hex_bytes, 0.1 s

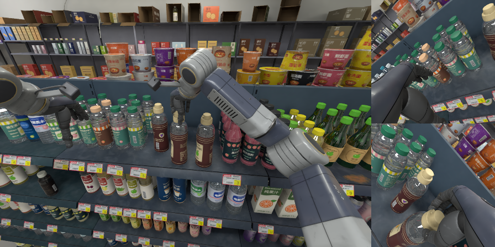R -28 250 503, -3 99 12, -32 -13 94, 34, tips 15 22 124, 22 70 126, 3 72 126, -12 64 122, -28 66 109. L -324 236 395, -3 98 20, 15 21 -97, 96, tips 15 12 123, 21 -106 124, 4 -106 125, -13 -107 122, -28 -104 102. Camera 459, 0 48 88, 100 0 0

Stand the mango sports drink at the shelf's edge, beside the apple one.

8027FC81D800800800CCA800800800800800800800800800800800800800800800800800800800800800000800800800800800800800800800800800800800800800
